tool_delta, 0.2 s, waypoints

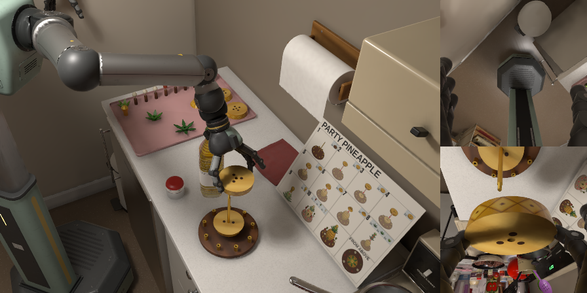R 46 856 802, 31 89 -34, 76 -2 65, 88, tips 0 -56 145, 23 78 145, 0 49 147, -23 79 145. L -647 805 1696, 0 100 0, 94 0 -33, 126, tips 0 76 145, 23 -74 147, 0 -74 147, -23 -74 147. Base. Camera 1113, 0 68 73, 100 0 0

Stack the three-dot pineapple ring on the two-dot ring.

R500479520508499513485t500521500i500501500m500470496r500501499 L500500500500500500500 B500500500
